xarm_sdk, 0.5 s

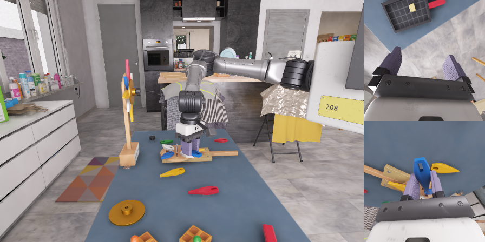R 484 -312 843, 1 0 -100, 96 27 1, 28. L 488 235 1048, 10 -30 -95, -93 -37 2, 94. Base. Camera 857 248 1159, -49 -82 -30, -85 52 -1
right.set_servo_cartesian([483.9, -312.5, 842.7, 179.6, 0.0, 105.4])
right.set_gripper_position(252)
left.set_servo_cartesian([487.6, 235.2, 1048.3, 179.1, -18.4, -68.2])
left.set_gripper_position(850)
base.move(0.0, 0.0, 0.0)

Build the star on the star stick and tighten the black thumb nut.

right.set_servo_cartesian([462.4, -399.3, 842.9, 179.7, 0.1, 84.3])
right.set_gripper_position(10)
left.set_servo_cartesian([487.6, 235.2, 1048.4, 179.1, -18.4, -68.2])
base.move(-0.1, 0.1, 0.0)
